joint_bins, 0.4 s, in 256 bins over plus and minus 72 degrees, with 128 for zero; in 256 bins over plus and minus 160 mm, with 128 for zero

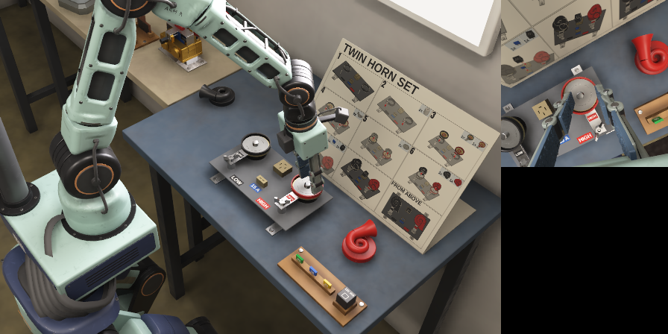R joints 12 16 -18 120 14 34 -26, 435 -199 96, 19 -5 -98, -24 -97 0, 40. Torso joints 283. Base. Camera -252 -791 1056, 46 52 -72, 76 -65 1

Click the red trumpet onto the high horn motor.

152 147 132 95 126 156 85 186 128 128 128 128
